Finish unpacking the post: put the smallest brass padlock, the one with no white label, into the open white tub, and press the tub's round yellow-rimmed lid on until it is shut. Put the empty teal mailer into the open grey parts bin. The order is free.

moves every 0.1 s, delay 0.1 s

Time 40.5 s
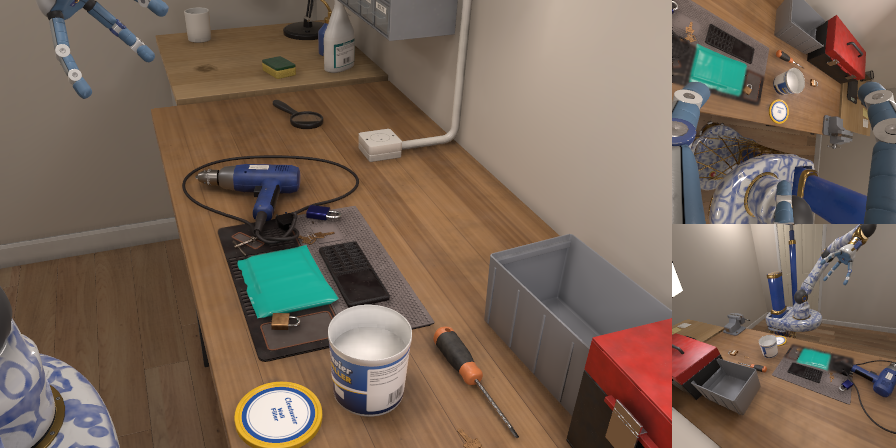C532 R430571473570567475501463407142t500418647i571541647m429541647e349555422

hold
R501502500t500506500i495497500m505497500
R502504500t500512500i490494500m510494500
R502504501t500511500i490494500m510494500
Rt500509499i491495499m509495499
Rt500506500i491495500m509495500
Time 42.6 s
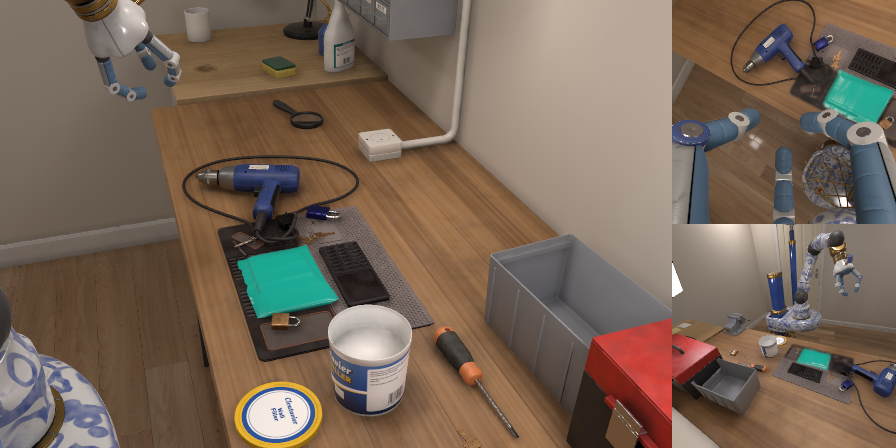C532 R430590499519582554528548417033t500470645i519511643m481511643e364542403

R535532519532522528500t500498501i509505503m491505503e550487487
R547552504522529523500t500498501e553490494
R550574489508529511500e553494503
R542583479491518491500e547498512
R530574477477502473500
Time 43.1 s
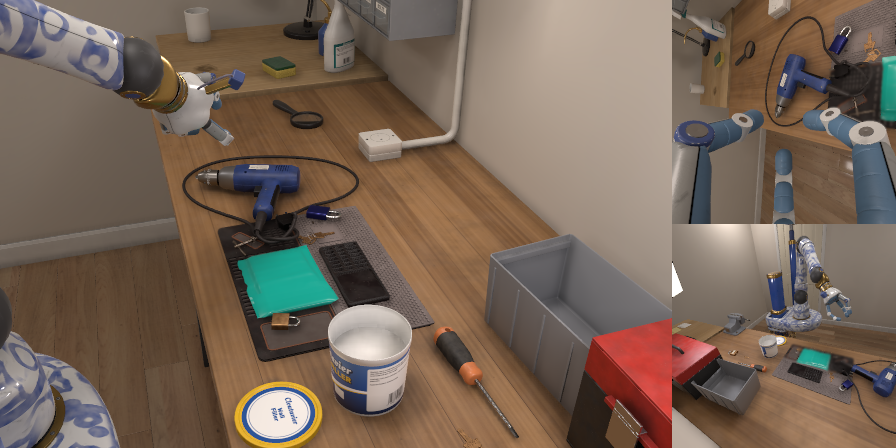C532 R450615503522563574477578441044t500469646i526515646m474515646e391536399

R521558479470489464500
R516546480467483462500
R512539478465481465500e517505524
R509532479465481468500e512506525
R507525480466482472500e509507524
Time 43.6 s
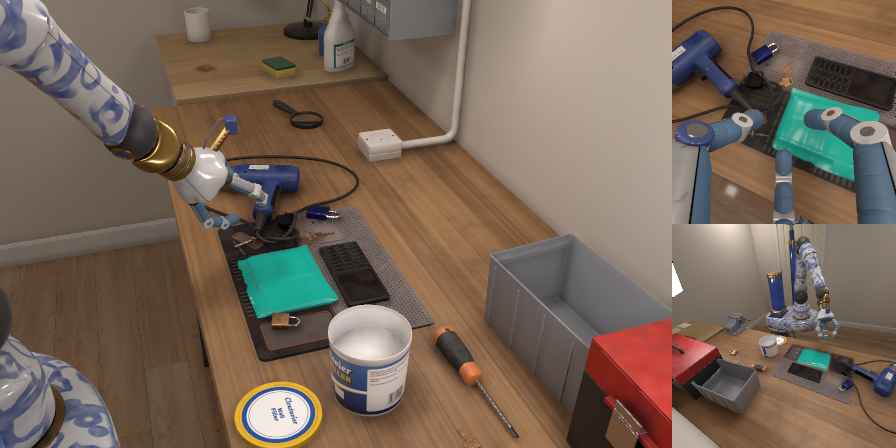C532 R461641492552572546532534412045t500469647i527515646m474515646e405538409

R507519482468484475500e507507522
R505513484472486479500e505506520
R503509487476488483500e503505517
R502505490481491487500
R502503493487494491500
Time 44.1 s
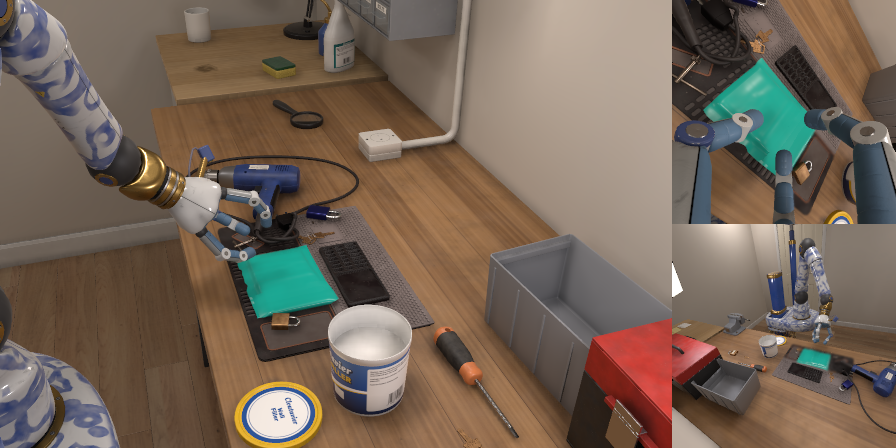C532 R464649483570567527557472423045t500469647i527515646m474515646e408541420

R501501496493497495500
hold
hold
R500501500
R503507501500502500500
R508513502500505500500
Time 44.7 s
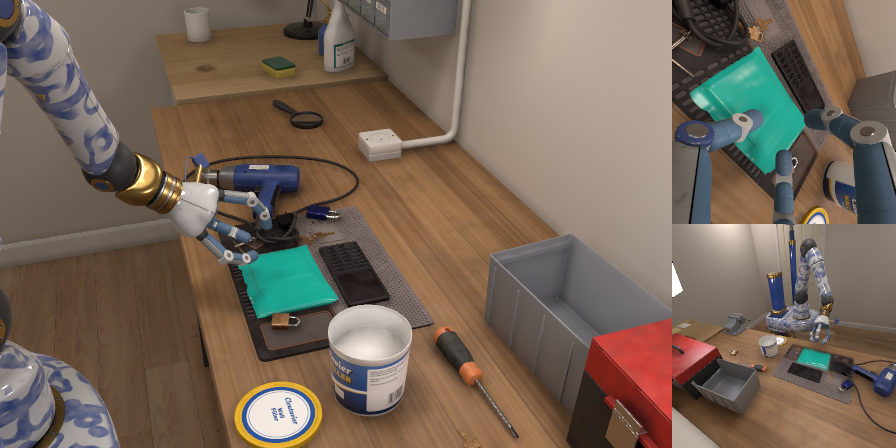C532 R464650481573564524558462428045t500469647i527515646m474515646e409542422

R513521504500508500500
R515526504500509500500
R513525503500508500500
R510521503500506500500
R507517502
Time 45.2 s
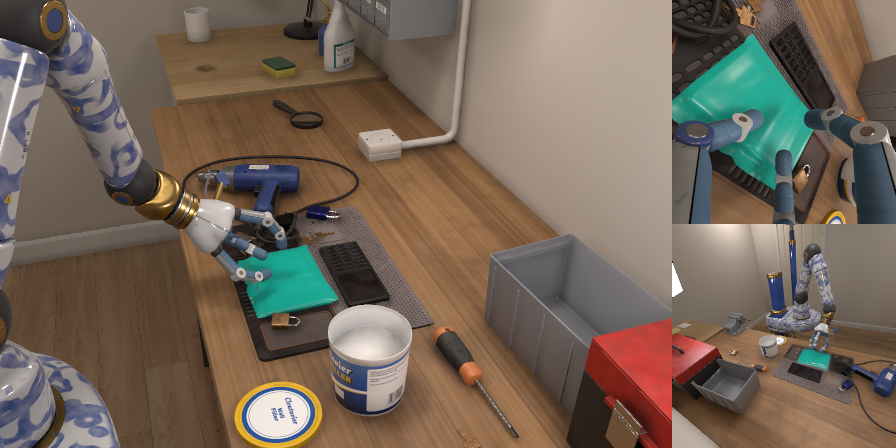C532 R471661482575564515548462421045t500469647i527515646m474515646e416549435

R504515501500501500500
R503513500
R502511500
R501507500
Rt500498501m498499501
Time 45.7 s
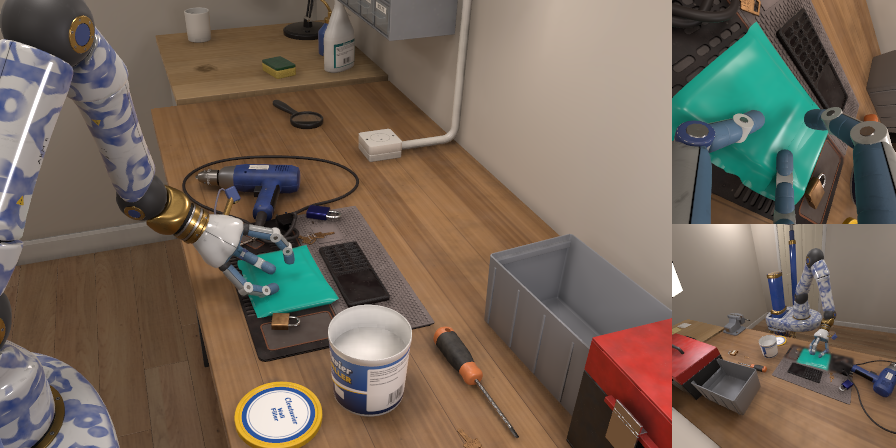C532 R473668483576564513546462420044t500471646i527515646m475516646e420554441

Rt500497501
Rm497498501
R501505498t500495501m496497501
R494504496t500495502
R484503494499501500500t500495502m495497501
R472503492t500494502
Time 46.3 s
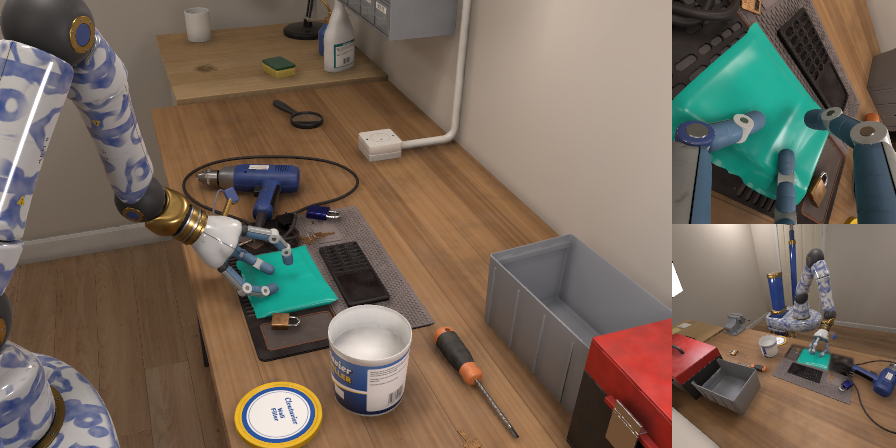C532 R472668482576564513545462419043t500471646i527515646m476517646e420554441

R464503491t500494502m494496501
R461503490499500501500t500493502m493496501
R461504489499501501500
R461506489t500492502m493497501
R462506489m494498501e489502507
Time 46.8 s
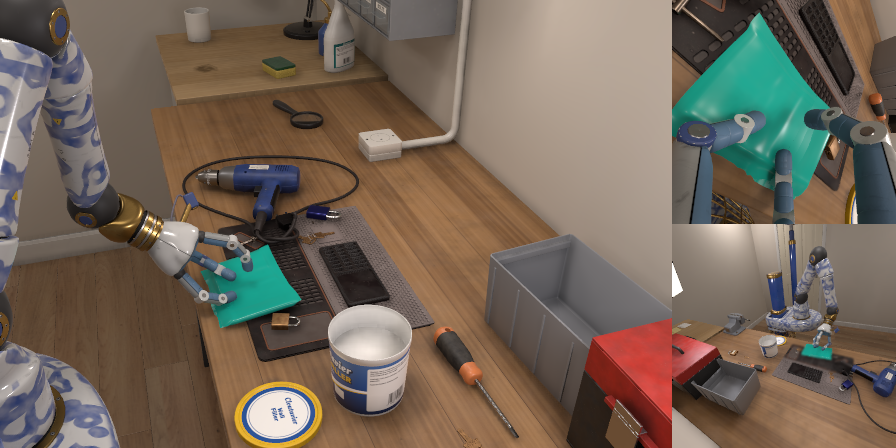C532 R454668477576564512544462418044t500471646i527515646m473514646e412552442

R470505491t500493502e492502506
R479505493499501501500m493499502
R488505496m493500502
Rt500492502
Rm492500502
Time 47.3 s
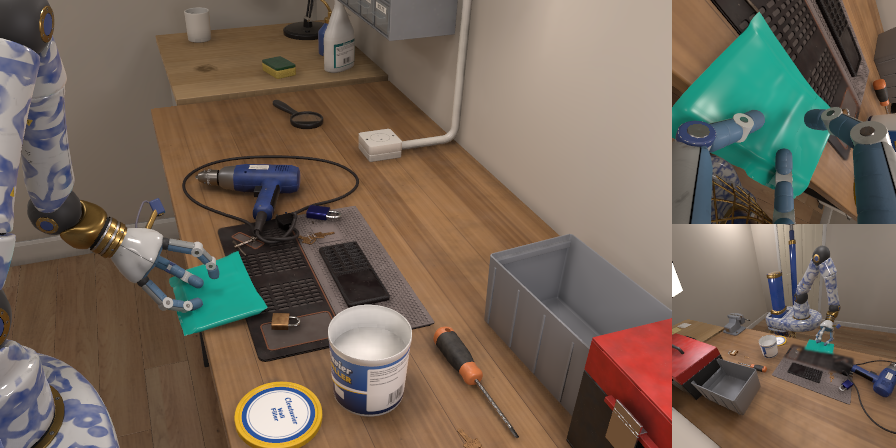C532 R443668474576564511543463418044t500470646i527515646m475515647e408552443

Rt500491502
Rm491500502
R499503499
R499496499t500490502m490500501
R498488499499500500500t500488501i502501500m489501501
R491483497499501496500t500487501i504503501m487504501
R481483493500501493500t500496500m496504500
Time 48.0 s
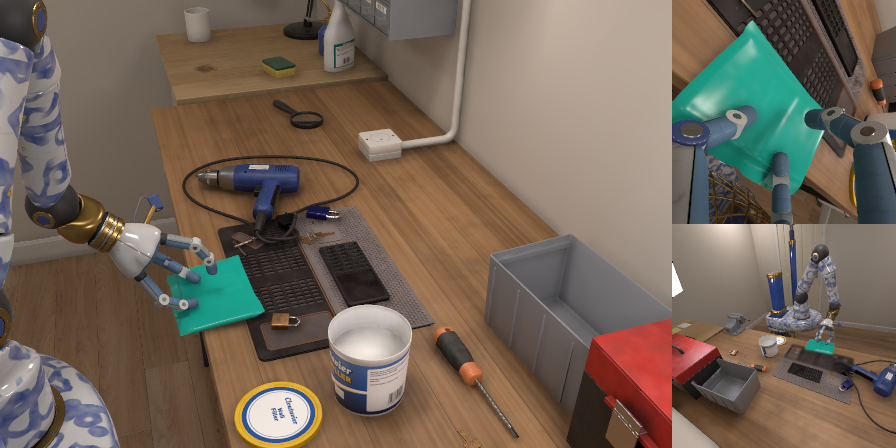C532 R442665474576564510543462418056t500460648i527516646m466515648e407550440

R469490490501502489500t500504499i503502500m503503499
R462498488501503486500t500507499m506501499
R462507488501503485500m505500499
R467515489501503487500
R481525493e482537537
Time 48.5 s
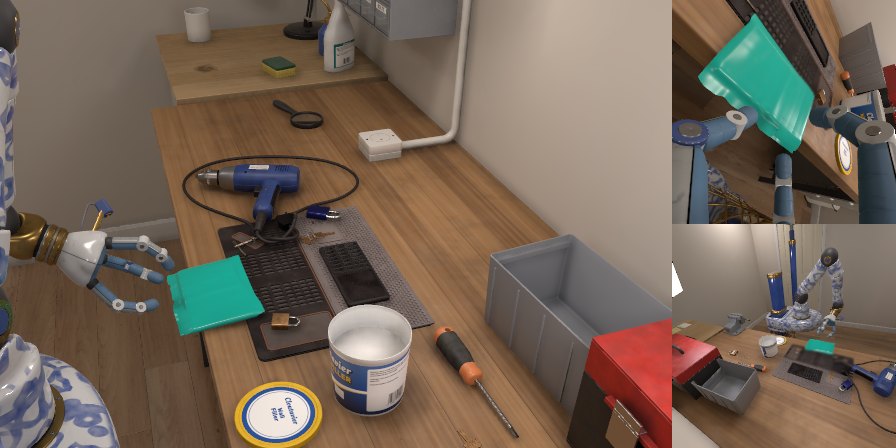C532 R426663468588546508531456416057t500463647i531518646m468518647e395555449

R493532498500501497500t500501500e492535532
R500529500e497528524
R500521500
R500511499
hold
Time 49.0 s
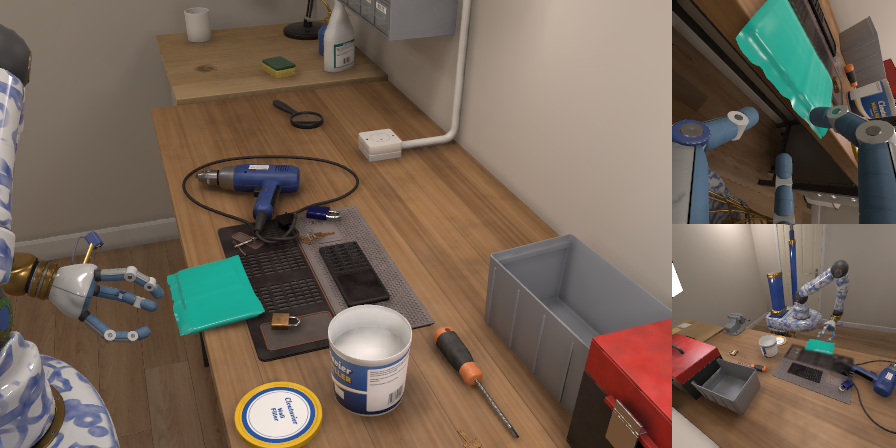C532 R422676467591542507527454415056t500464647i531518646m469518647e389571464

hold
hold
R508499503
R517499506
R524499508
R526499508
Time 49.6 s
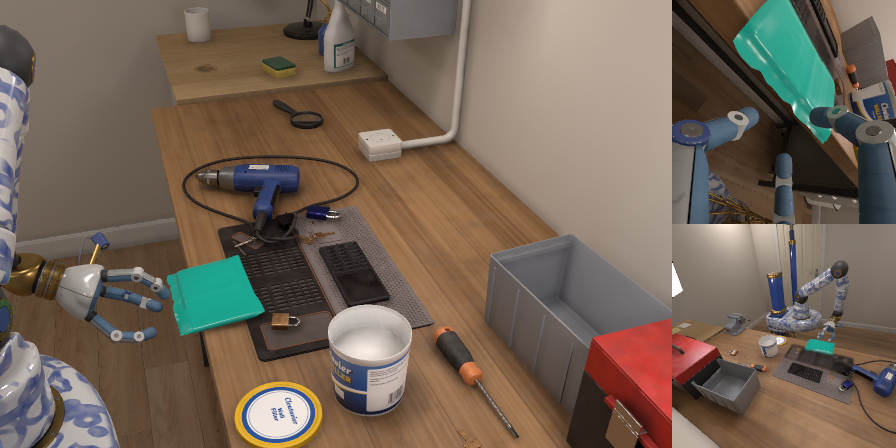C532 R426676468591542507527454415056t500464647i531518646m469518647e391571464

R524499507
R519499506t500504500i498499500m502499500
R510499504t500506500i496497500m504498500
R503498501t500506500m504498500
R499498500t500506500i496498500m504498500
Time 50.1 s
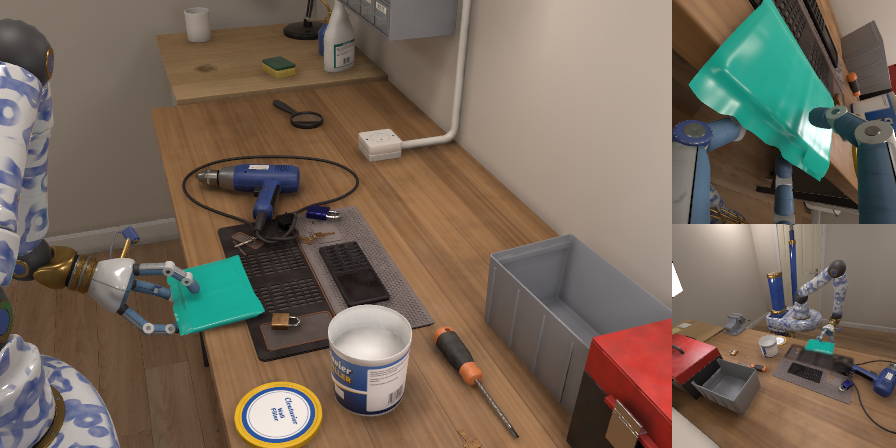C532 R436676471590542507527454415051t500468647i529517646m470517647e397570463

Rt500506500i496498500m504498500
R499498500t500506500i496498500m504498500
Rt500506500i496498500m504498500
R499498500t500506500i496498500m504498500
Rt500506500i496498500m504497500
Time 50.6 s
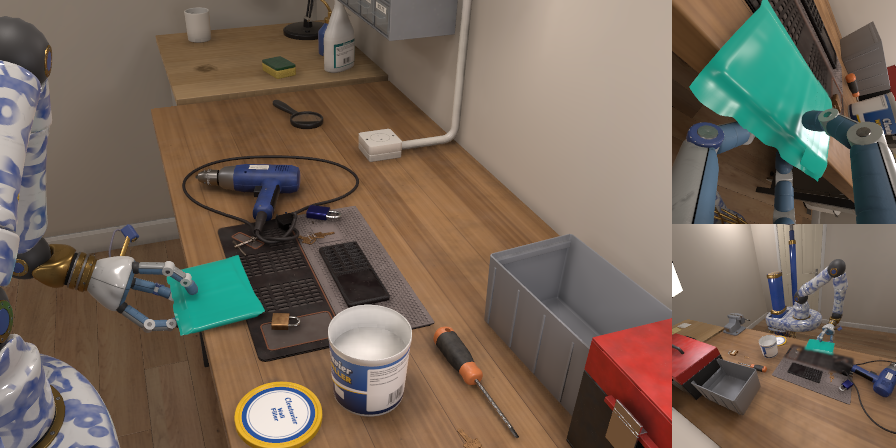C532 R436675471590542507528455415036t500477647i524514646m476514647e396569462

R499499499t500506500i496498500m504497500
R500499499t500506500i496498500m504497500
R500498500t500506500i496497500m504498500
R500498500t500506500i496497500m504498500
R499498500t500506499i496497500m504498500
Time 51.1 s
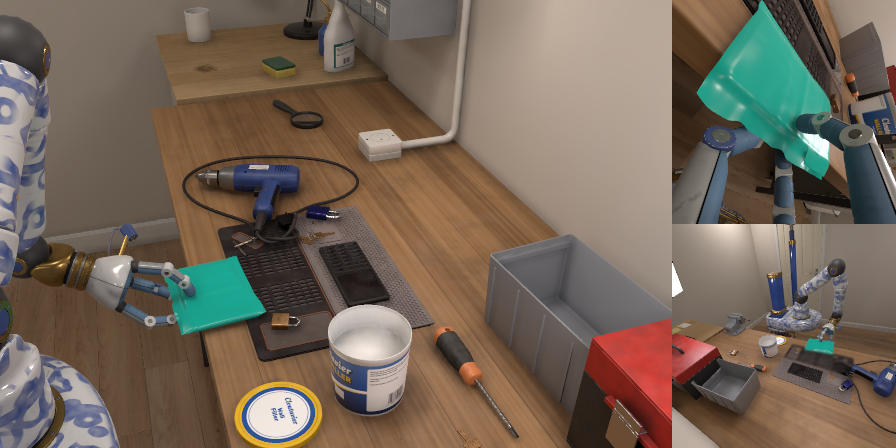C532 R435674471590542507528455415021t500486647i518511647m482510647e396568462

Rt500506499i496498500m504498500
R499499500t500506500i496498500m505498500
R499499500i495497500m505498500
R499498500t500505500i495497500m505497500
Rt500506499i494496499m505497500
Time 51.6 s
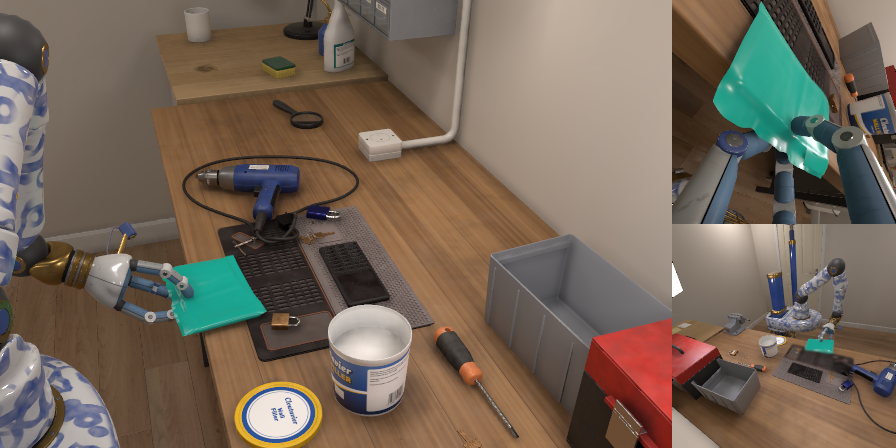C532 R435674471590542507528455415008t500494647i513508647m488507647e396568462

Rt500505499i493495499m505497500
Rt500503498i497497498m505497499
Rt500503498m506496499
Rm506496499
Rm506496499
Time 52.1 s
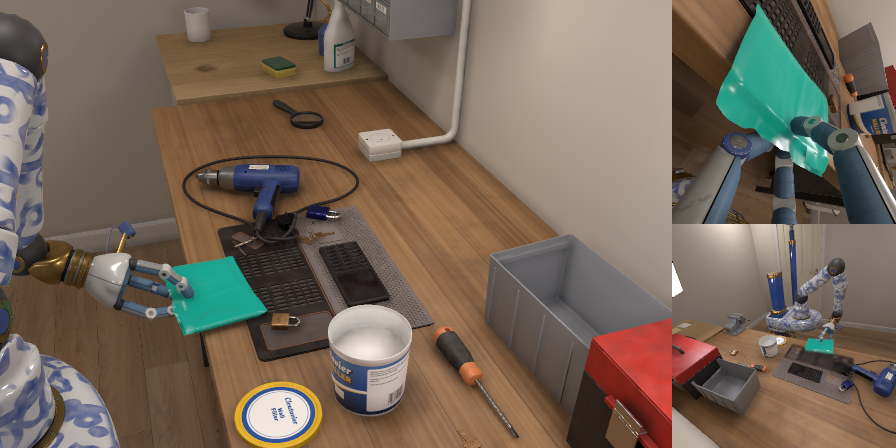C532 R435673471591542507528455415004t500495648i513509648m492504648e396568461

R500498500m505497498
R500492500t500513493i485490491m515491490
R500483500t500521487i475484483m525486480e505485487
R501473500t500527482i468481475m531482472
R502465502t500526482
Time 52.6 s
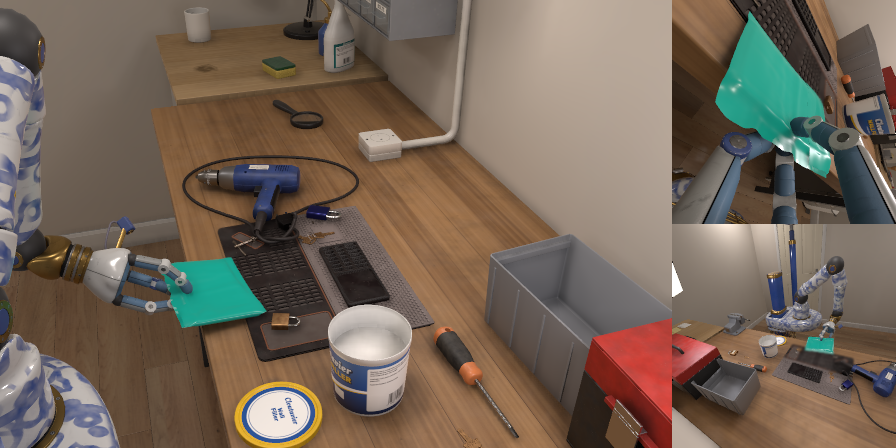C532 R435670471590542507528455415001t500496648i512508648m495504648e397565459

R503463506
R505465510500500500500i470481476
R506473510
R505483508
R502492505
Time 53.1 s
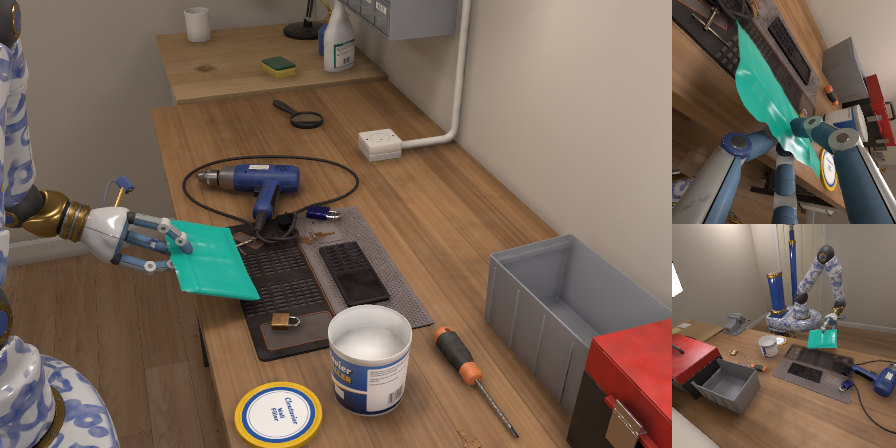C532 R437653475590543507528455415000t500496647i512508647m495505648e398551443

hold
R500499500
hold
R501499500
R507496499499500501500
R516492498498500502500
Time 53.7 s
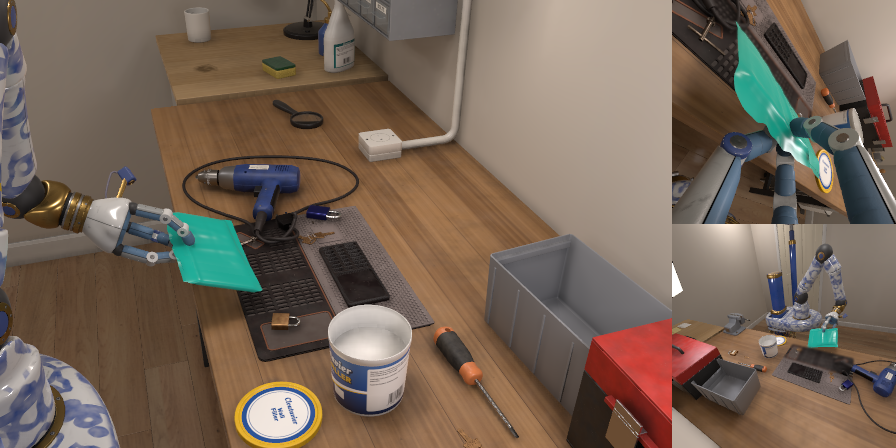C532 R437650476590542507528455415000t500496647i512508647m495505648e398550442

R528486497498500503500
R536481497497499504500
R543477496496499505500
R547475495496499506500
R550474495496499506500
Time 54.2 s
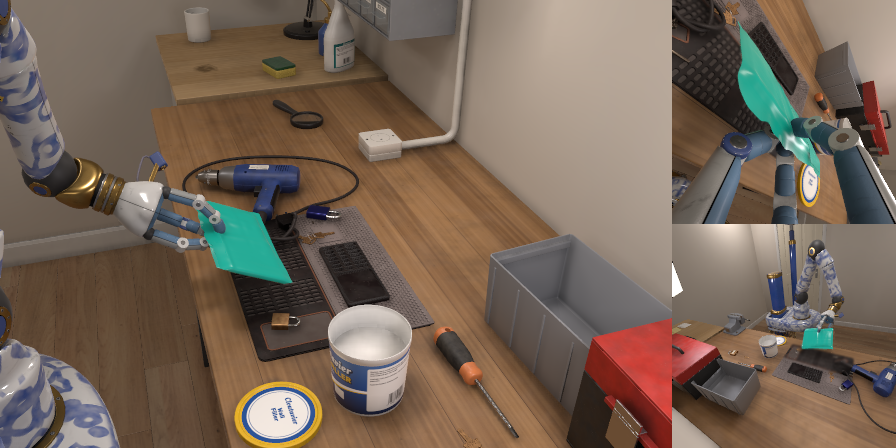C532 R452643475588548506531452418000t500496647i511508647m495505648e402543429

R550473495495499505500
R550475494495499505500
R550476492495499505500
R550478489496499505500
R550479488496499506500
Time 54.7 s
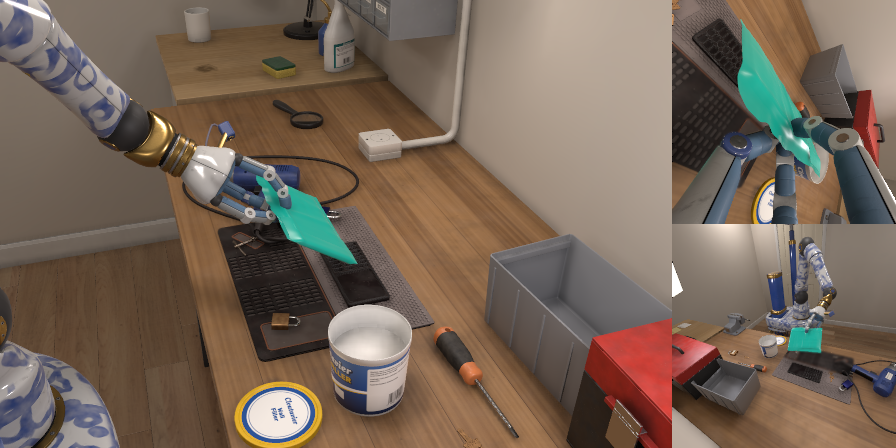C532 R479630472582557502538449423000t500496647i511508647m495504648e405539415

R551482485495499506500
R551484483495499505500
R550486481495499505500
R550486480495499505500
R550487479495499505500
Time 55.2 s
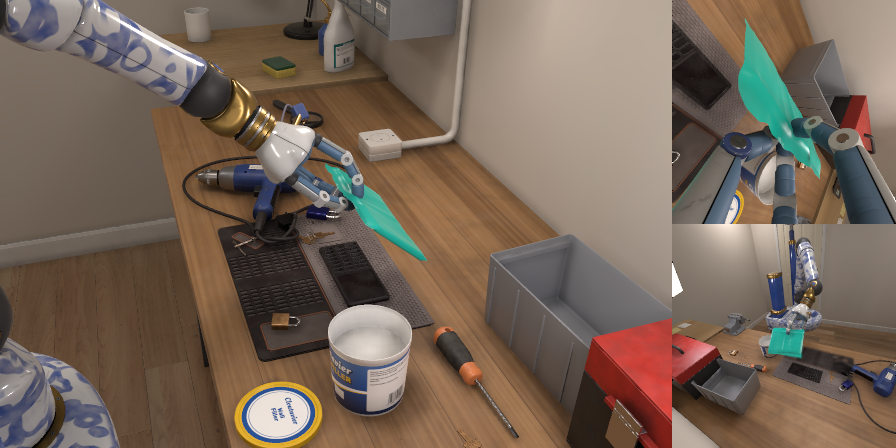C532 R505621464576565498544447428000t500496647i511508647m495504648e410539413

R550488479496499505500e526507501
R550488479496499505500
R551488479495499505500
R550491479495498506500
R550494479495498506500
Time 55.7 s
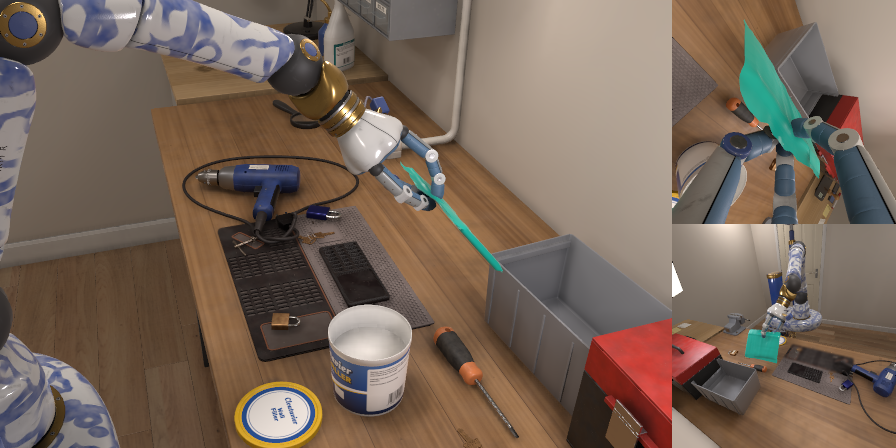C532 R532615453569572493550446433000t500496647i511508647m495504648e425544414

R551499479495499505500
R550503480495499504500
R545507481496499504500
R539508483497499503500
R529507488497499502500e529524495
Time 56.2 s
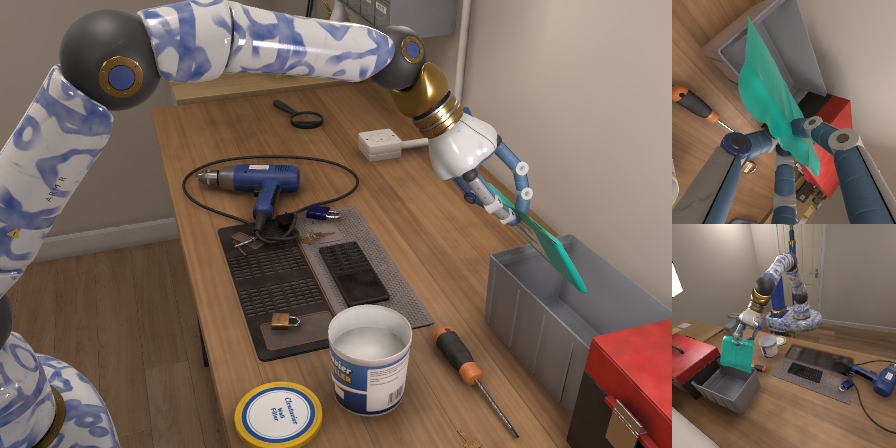C532 R557615442561578488557446438000t500496647i511508647m495504648e446556415

R519505492498499501500
R509502496
R503500499500500500500
hold
hold
